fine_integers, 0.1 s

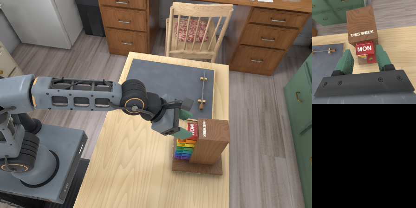R 606 116 234, 77 5 -63, 7 -100 0, 54. Base. Camera 567 -211 809, -8 56 -83, 99 17 1
60577,11624,23379,-28143,-954,-13299,5420,0,0,0

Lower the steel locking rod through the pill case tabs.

59457,13383,23843,-28819,424,-12238,2420,8,2,0
